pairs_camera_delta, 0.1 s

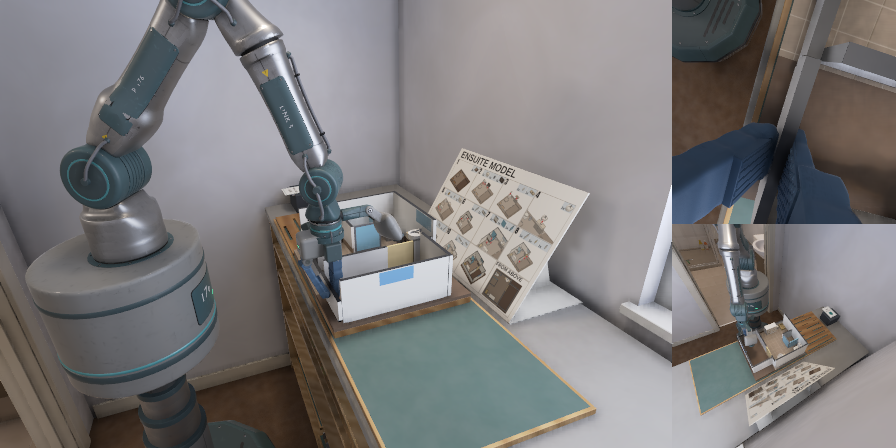R -8 146 871, 8 91 41, 95 -20 25, 7. Base. Camera 562, -7 -91 -41

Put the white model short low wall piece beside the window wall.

position x=+1 y=+3 z=+2 rotation rx=+0.0 ry=+0.1 rz=+0.0 grip=-7
